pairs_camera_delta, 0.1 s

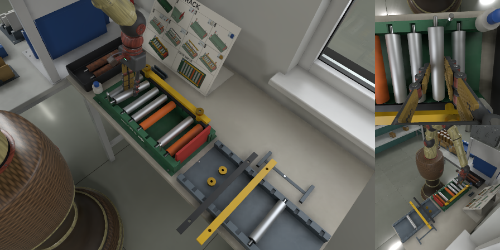R -213 -139 1057, -16 63 76, -71 -61 35, 29. Camera 1694, 6 -55 -84

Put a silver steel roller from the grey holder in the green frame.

position x=+4 y=-3 z=+4 rotation rx=+0.6 ry=+0.8 rz=-0.5 grip=-11
